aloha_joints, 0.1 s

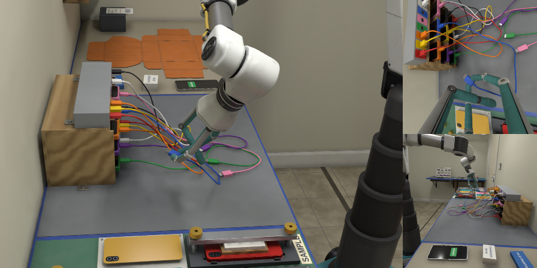R joints 84 15 -95 77 -124 102 123, 619 -96 983, 28 -50 -82, -39 73 -57, 39, tips 0 53 154, 12 2 198, -12 2 198. Torso joints 459. Base. Camera 1068 762 1596, -44 -74 -50, -87 48 5
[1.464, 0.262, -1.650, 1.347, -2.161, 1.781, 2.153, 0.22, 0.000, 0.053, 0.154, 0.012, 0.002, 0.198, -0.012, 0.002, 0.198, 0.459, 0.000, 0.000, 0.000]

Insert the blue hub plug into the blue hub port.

[1.537, 0.388, -1.647, 1.552, -2.137, 1.783, 2.063, 0.14, 0.000, 0.053, 0.154, -0.004, 0.000, 0.192, 0.004, 0.000, 0.192, 0.459, 0.000, 0.000, 0.000]
